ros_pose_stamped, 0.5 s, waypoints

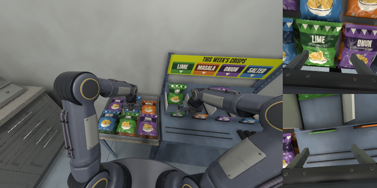R 459 -260 984, 16 0 -99, -4 -100 0, 110. L 444 117 941, -11 0 -99, -1 -100 0, 110. Base. Camera 54 8 1542, 71 7 -70, 10 -99 0
right_pose: {position: {x: 0.4591, y: -0.2600, z: 0.9838}, orientation: {x: -0.997, y: 0.019, z: -0.079, w: 0.001}}
right_gripper: {position: 0.1097}
left_pose: {position: {x: 0.4445, y: 0.1170, z: 0.9409}, orientation: {x: 0.999, y: -0.004, z: -0.054, w: 0.002}}
left_gripper: {position: 0.1096}
base: {forward: 0.0000, left: 0.0000, turn_left: 0.000}

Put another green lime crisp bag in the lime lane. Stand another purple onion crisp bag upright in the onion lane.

right_pose: {position: {x: 0.4464, y: -0.1105, z: 0.9523}, orientation: {x: -0.999, y: 0.026, z: 0.023, w: 0.002}}
left_pose: {position: {x: 0.4385, y: 0.1598, z: 0.9090}, orientation: {x: 0.996, y: -0.004, z: -0.094, w: -0.001}}
